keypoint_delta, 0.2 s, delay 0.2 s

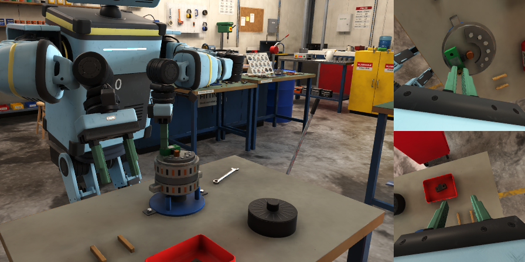R -147 255 600, 28 89 -35, -78 0 -62, 51. L -93 296 933, 1 100 0, 2 0 -100, 12. Base. Camera 485, 0 27 96, 100 -1 0

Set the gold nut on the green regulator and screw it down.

R500500500 L500500501492500512508500485 B500500500
